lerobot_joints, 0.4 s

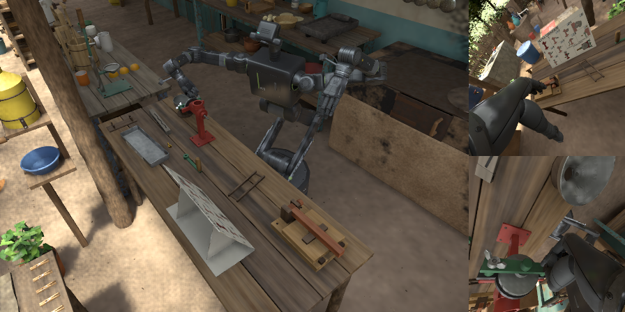R joints 90 82 -69 105 -51 93 -34, 404 -297 196, 20 92 -34, -47 -21 -86, 0, tips 21 44 80, 18 44 123, 6 44 75, -10 40 66, -22 39 60. L joints 41 114 7 101 114 -86 13, 352 455 397, 0 0 -100, -100 0 0, 96, tips 15 12 123, 21 -106 124, 4 -106 125, -13 -107 122, -28 -104 102. Torso joints 184. Base. Camera 1452 889 1171, -56 -49 -67, -62 78 -5
{"right_j1.pos": 90.2, "right_j2.pos": 82.0, "right_j3.pos": -68.7, "right_j4.pos": 104.8, "right_j5.pos": -50.6, "right_j6.pos": 92.6, "right_j7.pos": -34.4, "right_grip.pos": 0, "right_thumb_x.pos": 21.0, "right_thumb_y.pos": 44.1, "right_thumb_z.pos": 80.2, "right_index_x.pos": 17.8, "right_index_y.pos": 44.0, "right_index_z.pos": 123.2, "right_middle_x.pos": 6.0, "right_middle_y.pos": 43.5, "right_middle_z.pos": 74.7, "right_ring_x.pos": -9.7, "right_ring_y.pos": 40.4, "right_ring_z.pos": 65.8, "right_little_x.pos": -21.9, "right_little_y.pos": 38.5, "right_little_z.pos": 60.1, "left_j1.pos": 40.7, "left_j2.pos": 114.1, "left_j3.pos": 7.2, "left_j4.pos": 101.3, "left_j5.pos": 113.7, "left_j6.pos": -86.5, "left_j7.pos": 13.4, "left_grip.pos": 100, "left_thumb_x.pos": 15.1, "left_thumb_y.pos": 12.0, "left_thumb_z.pos": 123.1, "left_index_x.pos": 21.1, "left_index_y.pos": -105.7, "left_index_z.pos": 124.2, "left_middle_x.pos": 4.0, "left_middle_y.pos": -106.2, "left_middle_z.pos": 125.3, "left_ring_x.pos": -12.5, "left_ring_y.pos": -106.9, "left_ring_z.pos": 121.5, "left_little_x.pos": -28.1, "left_little_y.pos": -104.4, "left_little_z.pos": 102.2, "t1.pos": 183.9, "forward.pos": 0.0, "left.pos": 0.0, "turn_left.pos": 0.0}

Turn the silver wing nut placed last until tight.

{"right_j1.pos": 88.7, "right_j2.pos": 86.0, "right_j3.pos": -68.6, "right_j4.pos": 110.7, "right_j5.pos": -49.8, "right_j6.pos": 90.1, "right_j7.pos": -33.8, "right_grip.pos": 0, "right_thumb_x.pos": 21.0, "right_thumb_y.pos": 44.3, "right_thumb_z.pos": 80.3, "right_index_x.pos": 16.8, "right_index_y.pos": 49.2, "right_index_z.pos": 125.3, "right_middle_x.pos": 6.0, "right_middle_y.pos": 43.5, "right_middle_z.pos": 74.6, "right_ring_x.pos": -9.7, "right_ring_y.pos": 40.4, "right_ring_z.pos": 65.7, "right_little_x.pos": -22.4, "right_little_y.pos": 38.6, "right_little_z.pos": 60.8, "left_j1.pos": 40.8, "left_j2.pos": 114.1, "left_j3.pos": 7.2, "left_j4.pos": 101.3, "left_j5.pos": 113.7, "left_j6.pos": -86.5, "left_j7.pos": 13.4, "left_grip.pos": 100, "left_thumb_x.pos": 15.0, "left_thumb_y.pos": 12.0, "left_thumb_z.pos": 123.1, "left_index_x.pos": 21.1, "left_index_y.pos": -105.6, "left_index_z.pos": 124.2, "left_middle_x.pos": 4.0, "left_middle_y.pos": -106.2, "left_middle_z.pos": 125.3, "left_ring_x.pos": -12.6, "left_ring_y.pos": -106.9, "left_ring_z.pos": 121.5, "left_little_x.pos": -28.2, "left_little_y.pos": -104.4, "left_little_z.pos": 102.2, "t1.pos": 183.9, "forward.pos": 0.1, "left.pos": -0.1, "turn_left.pos": 0.0}
